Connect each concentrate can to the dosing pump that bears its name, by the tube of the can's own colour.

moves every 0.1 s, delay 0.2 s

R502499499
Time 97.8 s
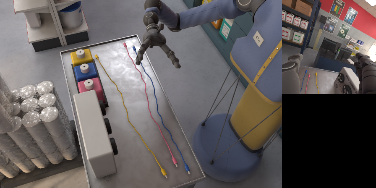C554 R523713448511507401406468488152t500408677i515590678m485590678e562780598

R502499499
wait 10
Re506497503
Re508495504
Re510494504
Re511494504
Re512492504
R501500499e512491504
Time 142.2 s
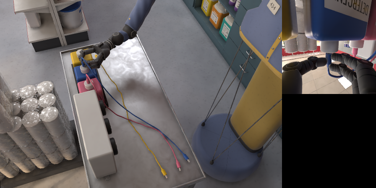C554 R425769497433500426574497433006t500483660i515514662m485511661e541691615

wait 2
R501498499
R501500499
R501501499
R501502500
hold
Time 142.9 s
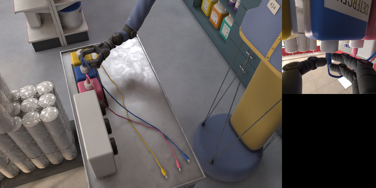C554 R425769497433500426574497433006t500483660i515514662m485511661e541691614

hold
hold
hold
R501498499
hold
hold
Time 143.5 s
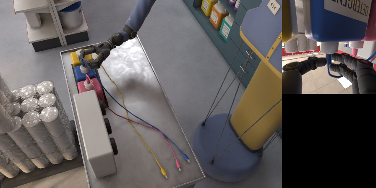C554 R425769497433500426574497433006t500483660i515514662m485511661e541691614

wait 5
Rt500521486i500481488m500483489
Rt500508495i500492496m500493496
R501499499t500499500i500500501m500501500
R501500500t500498500i500502500m500502500
Rt500497500i500503500m500503500
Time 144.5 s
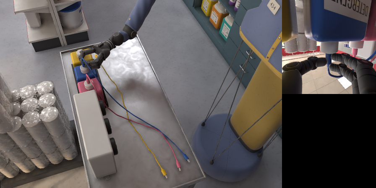C554 R425769497433500426574497433008t500482660i515514662m485511661e541691614

Rt500496500i500504500m500504500
R501499499t500494500i500508499m500511499
Rt500496499i500507498m500511498
Rt500498499i500504498m500510498
Rt500500499i500500499m500503499
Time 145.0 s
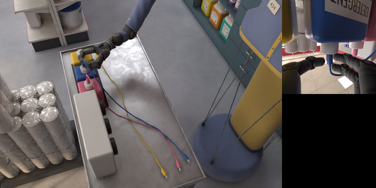C554 R425770497433500426574497433022t500476659i515522661m485521660e541692614

Rt500501500m500499501
Rm500497501
Ri500499500
hold
R501498499501500499500
R501497499504500497500
R500495499507500494500
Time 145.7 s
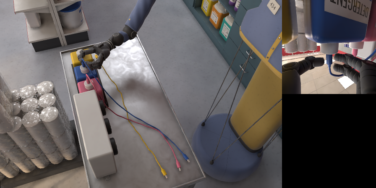C554 R425770497433500426574497433022t500477659i515522660m485522660e541692614

R501494498509500492500
R501493498510500492500
R501495498507500494500
hold
hold
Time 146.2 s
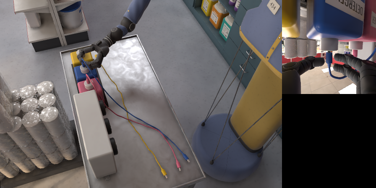C554 R424768497433518428573498432022t500477659i515522660m485522660e541681619

hold
Rt500503500i500497500m500496500
Rt500504500i500495500m500495500
Rt500504500m500495500
Rt500504500i500495500m500495500
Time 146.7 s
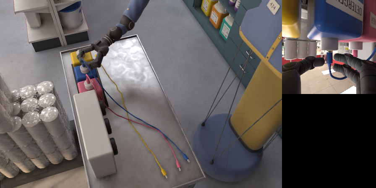C554 R424769497434519428573498432019t500478659i515521660m485520660e541681619

Rt500504500i500495500m500495500
Ri500499500m500495500
Rt500502498i500498499m500497499
Rt500512492i500489494m500490494
Rt500520486i500482490m500483489
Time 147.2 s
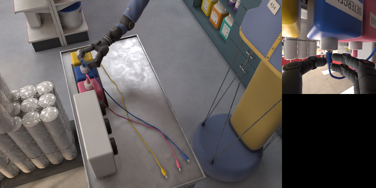C554 R424769497434519428573498432010t500483659i515516660m485514661e541681619

Rt500523484i500479488m500480488
hold
Rt500523484
Ri500479488
Rt500524483
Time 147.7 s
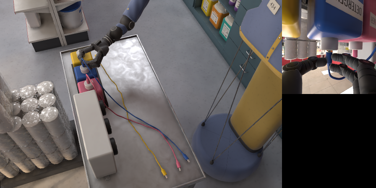C554 R424769497434519428573498432007t500484659i515515660m485512659e541681619

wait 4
R501499499
R501501499
R501503499
R502505499
R502506500
R502508500
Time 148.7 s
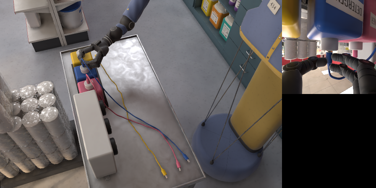C554 R424769497434519428573498432007t500484659i515515660m485512660e541681619

R502510500
R502511500
R502513500
R502515500
R503516500
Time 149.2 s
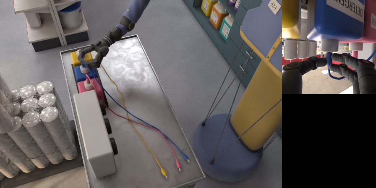C554 R424769497434518428573498432007t500484659i515515660m485512659e540682618

R502515499
R502515499
hold
hold
hold
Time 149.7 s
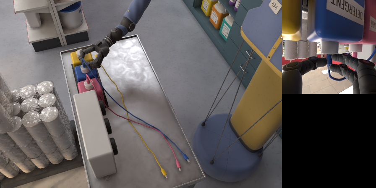C554 R424771498433518428573498432007t500484658i515516660m485512659e540683618

hold
R501509496
R501505496
R501504495
hold
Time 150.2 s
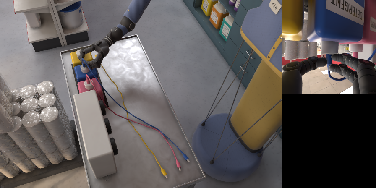C554 R424771498433519428573498432007t500484658i515515660m485512658e541683619

hold
hold
hold
R501500497
R501497497e497497498
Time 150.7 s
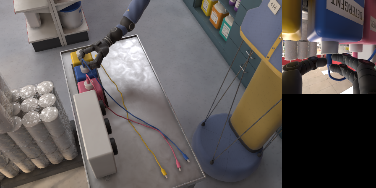C554 R424771498433519428573498432007t500484658i515515660m485512659e541682619

R501496497
hold
hold
hold
R501495498
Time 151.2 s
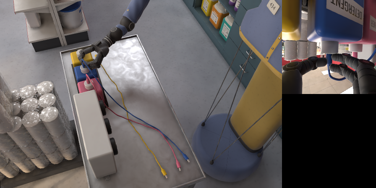C554 R424770497434519428573498432007t500484659i515515661m485512659e540681619

R501494498
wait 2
R500495498t500521485i500481489m500484491
Rt500509493i500492494m500495496
Rt500496498i500504498m500508500
Rt500490500i500509499m500513501
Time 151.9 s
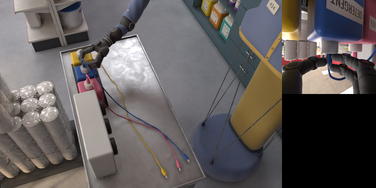C554 R424770497434519428573498432007t500484659i515515661m485512659e540681619

R501496499t500489501i500510500m500514502
Ri500508501m500509501
R503499502t500497501i500503501m500503501
R505497505t500501500
R510496511501499500500t500501500i500499500m500499500
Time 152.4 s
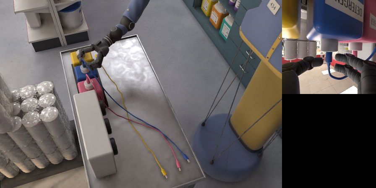C554 R424769497434519428573498432030t500473659i515525660m485526660e540681619

R516495517503498499500
R521493526505496499500
R525492533507493499500
R527493538509491498500
R527495539512490497500
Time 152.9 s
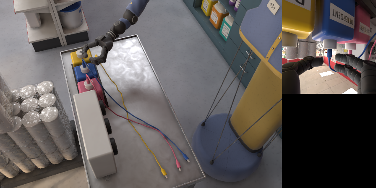C554 R433768508438525426577501436028t500474659i515525660m485525660e548673629

R523498535513489496500
R518501531513489496500
R514504526514488496500
R512505523515487496500
R511505523515487496500e500485502
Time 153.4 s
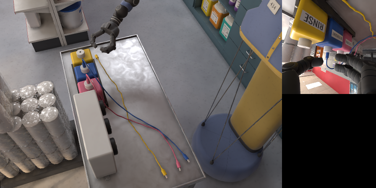C554 R444769527454545424588509453028t500474659i515525660m485525660e558660640

R511505522515488496500
R510505522515488496500
R511506522515488495500
R510506522516488495500
R510506521516488496500
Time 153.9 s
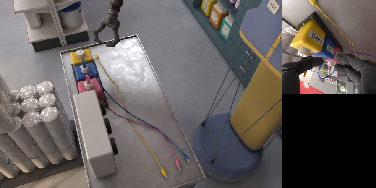C554 R450773539474567430596512476028t500474659i515525660m485525660e558654641

R510507521516487496500
R509508520515487496500
R504509517515488496500
R499512514516488495500
R491516510516488495500
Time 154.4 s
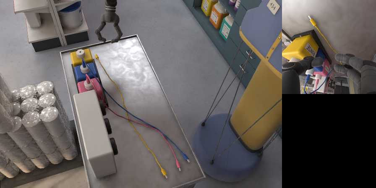C554 R455778550491583445600509498028t500474659i515525660m485525660e554652638

R483518506516488496500e454499454
R479521503516487496500e448499444
R476521502516488496500
R475522502516488497500
R475522502516488497500
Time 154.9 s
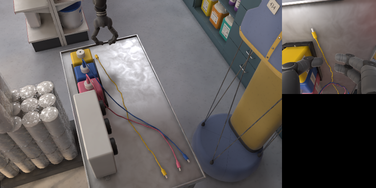C554 R448788556508595469598499521028t500474659i515525660m485525660e535650620

R476522502516488497500
R476522501516488497500e464527423
R479521501514489497500
R483519501512491498500
R488511500510493499500
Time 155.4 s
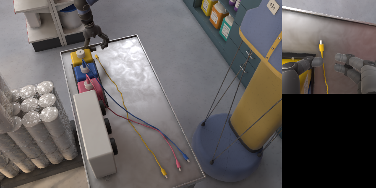C554 R434801559519598499590483541028t500474659i515525660m485525660e511659580

R493506499507495500500
hold
hold
R501498499
hold
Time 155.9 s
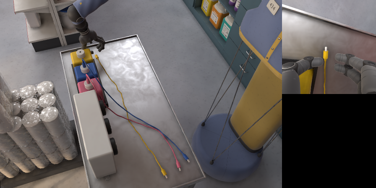C554 R430805559520597510586478545028t500474659i515525660m485525660e507663567

R502499499
R502503500
R503509500
R504515501501500500500
R505518502e501529483
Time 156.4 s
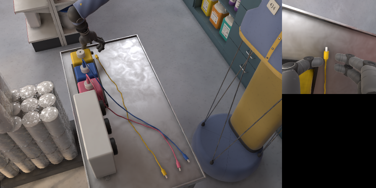C554 R430808559520597510586478545028t500474659i515525660m485525660e507665565

R504517501e503530484
R503513500
R503510499
R504508500
R506504501
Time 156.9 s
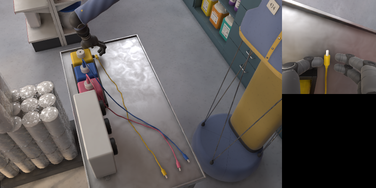C554 R430817560520597511586477545028t500474659i515525660m485525660e508674561

R510500503
R516500506
R522500507
R524499508
R525499508
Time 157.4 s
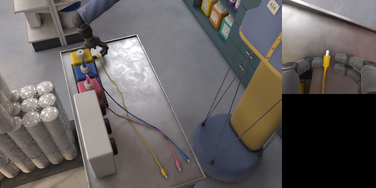C554 R434818561519598511587478545028t500474658i515525660m485525660e509673567

R524498507t500501500
R523496506
R517490504501500500500
R510483501502500502500
R505479495504500505500
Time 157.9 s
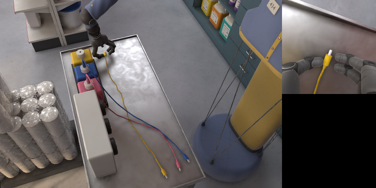C554 R446817565519597511586478545028t500474658i515525660m485525660e514667584

R503480492506500508500
R502484490506500508500
R502489493505500506500
hold
R501497498501500501500
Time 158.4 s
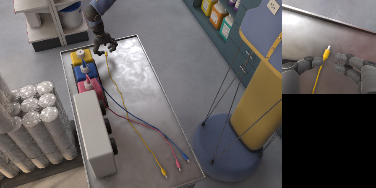C554 R447809562507598520589484543028t500474658i515525660m485525660e516660591

hold
hold
R501499500500503500500
R501501500501506500500
R500505501501510501500
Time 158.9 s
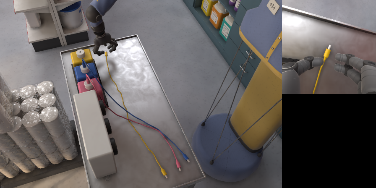C554 R447809562507598521590485542028t500474658i515525660m485525660e516660591

R500508501502514501500
R500509502502516501500
R499509500502516500500
R499509501501513500500
R501509500501509501500
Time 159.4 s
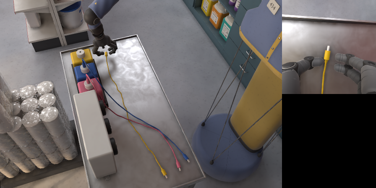C554 R446813563510597521597485521028t500474658i515525660m485525660e515664587

R501508501501504501500
R501507500e495509487
R501505499
R501502499
Rt500499500
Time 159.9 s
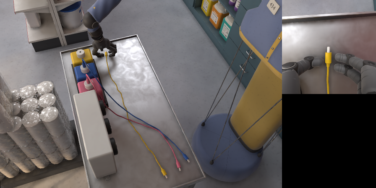C554 R446818563512597521598485510027t500475658i515525660m485525660e514669583

R502500500t500499501
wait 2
R502500499t500504501i500495500m500495500
R503501499
Ri500495500m500495500
R503500499t500502501i500495500m500495500
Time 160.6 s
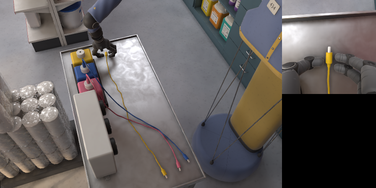C554 R445819563512597521598486510023t500477658i515522660m485523660e514669583

Ri500495500m500495500
Rt500502501i500495500m500495500
Rt500502501i500495500m500495500
Rt500498501i500501500m500495500
Ri500501500m500495500
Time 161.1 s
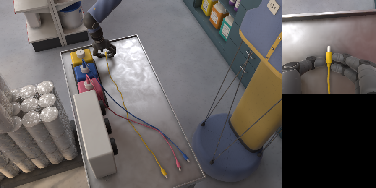C554 R445819562512597521598486510013t500481658i515516660m485516660e514669583

Rt500503499i500496498m500497498
Rt500513494i500487494m500491494
Rt500521488i500481490m500484490
Rt500523486i500480489m500482489
hold
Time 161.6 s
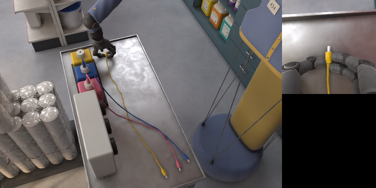C554 R446819562512597521598486510008t500482657i515514660m485512659e514669583

Ri500479488
R502496501m500482489
R502492501t500522485
R502486500499501500500t500521487i500479489m500482490
R502480498498502501500t500519489i500482491m500485492
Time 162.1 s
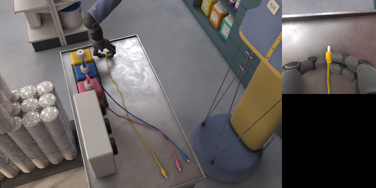C554 R446818563512597521598485510007t500483658i515515660m485512659e514669583

R503474498495503503500t500517491i500484492m500486493
R503471498491504504500t500517490i500483491m500486492
R504469497488506504500t500518489i500482490m500485491
R504468496486507505500t500521487i500480489m500483490
R504467495484508506500t500523485i500478487m500481488
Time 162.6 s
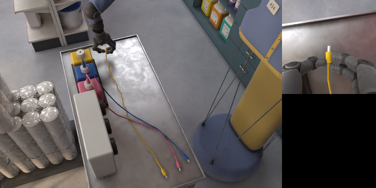C554 R446807562509599512599491506007t500483658i515514661m485512660e518662594

R505468495484508506500t500524484m500480488
R505468495484508506500e530491540
R504468494483508506500
R504468495483508507500
R505469495483508507500
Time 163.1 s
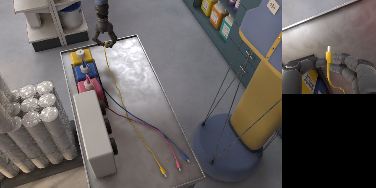C554 R448791558497599484600502493007t500483658i515514661m485511660e533656618

R505469495483508506500
R504470494483508506500
R500472492484508507500
R496476491484507507500
R490480489483507507500
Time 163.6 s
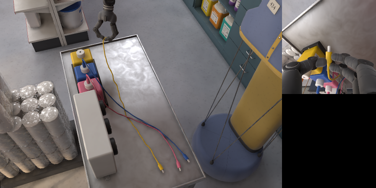C554 R449776555481589458597509476007t500483658i515514661m485511660e552653637

R486483487483508506500
R482484486483508506500
R480486485483508507500
R480487485484508508500
R481486484484508507500
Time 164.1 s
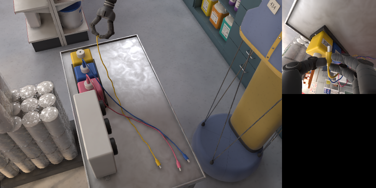C554 R441766548465571439591510460007t500483658i515514661m485511660e561653643

R480486484483508507500
R480488484483508507500e491512492
R480489484484509508500
R480490484485509507500
R481495481485508506500
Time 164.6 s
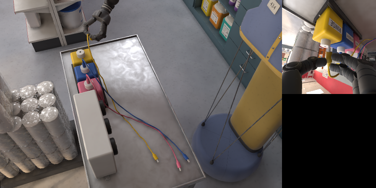C554 R428759538446544428582507443007t500483658i515514661m485511660e559659641

R480499480486507506500
R481504480489506506500
R484507481491505505500
R490506485494503503500
R494504491496502502500
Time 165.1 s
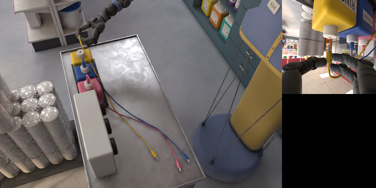C554 R417758530436525427575501434007t500483658i515514661m485511660e552668635

R498501496t500522485m500481488
Rt500520487i500481489m500483490
Rt500517490i500483491m500485492
hold
hold
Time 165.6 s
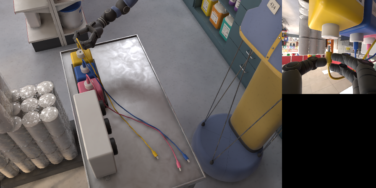C554 R415760526434519427574499433007t500483658i515514661m485511660e549674630

R501499499
R501501499499500500500
R501502499
R501503498499500499500
R501504498498501499500
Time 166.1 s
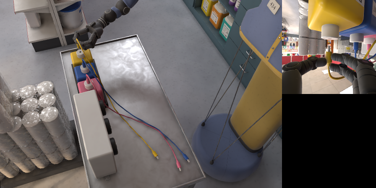C554 R414761526434519427574499433007t500483659i515514661m485512661e549675629

R501504499
R501503499499500500500
R501502499
R502503499
R502503500
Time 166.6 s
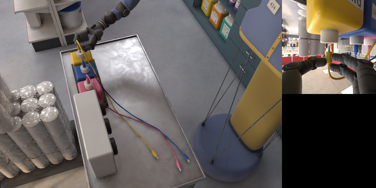C554 R414764526434518427574496432007t500483659i515514661m485512661e548677628

R502503500e495504494
R501504499
R501503499
R501503499t500519488i500482490m500484490
R501505499t500521487i500480489m500482489
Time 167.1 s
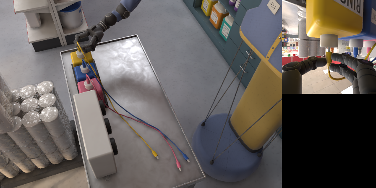C554 R414767526434518427574496432007t500483659i515514661m485512661e547678627

R501506499t500523484i500478487m500480487
R501507499t500524484i500477487
R501506499
R502508499i500477486
R502510499
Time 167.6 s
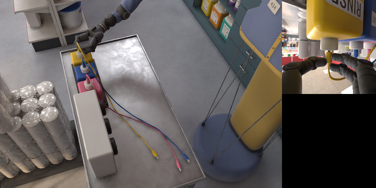C554 R414769526434518427574497432007t500483658i515514661m485511661e547680626

R501511499
R501513500
R501511500
R500514499
R500516499
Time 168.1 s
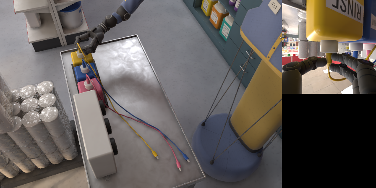C554 R415770526434517427574497433007t500483658i515515661m485511660e546681625

R500518499
R499500499500500500500
R500500499500500499500
hold
hold
